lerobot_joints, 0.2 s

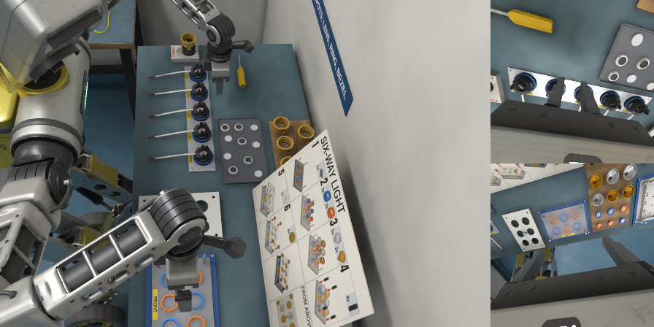R joints 14 110 9 115 -62 102 -153, 301 -390 311, 0 0 -100, 0 -100 0, 110. L joints 94 58 -106 108 88 -78 50, 419 264 77, 0 1 -100, -1 -100 -1, 29. Torso joints 340. Base. Camera 318 -680 1081, 12 55 -83, 99 -11 7
{"right_j1.pos": 14.3, "right_j2.pos": 110.3, "right_j3.pos": 8.8, "right_j4.pos": 114.9, "right_j5.pos": -61.7, "right_j6.pos": 101.9, "right_j7.pos": -153.1, "right_grip.pos": 100, "left_j1.pos": 93.7, "left_j2.pos": 58.3, "left_j3.pos": -105.8, "left_j4.pos": 108.3, "left_j5.pos": 87.5, "left_j6.pos": -77.6, "left_j7.pos": 49.6, "left_grip.pos": 26, "t1.pos": 339.5, "forward.pos": 0.0, "left.pos": 0.0, "turn_left.pos": 0.0}

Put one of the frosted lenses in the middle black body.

{"right_j1.pos": 14.3, "right_j2.pos": 110.2, "right_j3.pos": 8.8, "right_j4.pos": 114.8, "right_j5.pos": -61.6, "right_j6.pos": 101.9, "right_j7.pos": -153.1, "right_grip.pos": 100, "left_j1.pos": 91.9, "left_j2.pos": 49.3, "left_j3.pos": -104.1, "left_j4.pos": 103.5, "left_j5.pos": 87.9, "left_j6.pos": -77.4, "left_j7.pos": 53.9, "left_grip.pos": 26, "t1.pos": 339.5, "forward.pos": 0.0, "left.pos": 0.0, "turn_left.pos": 0.0}
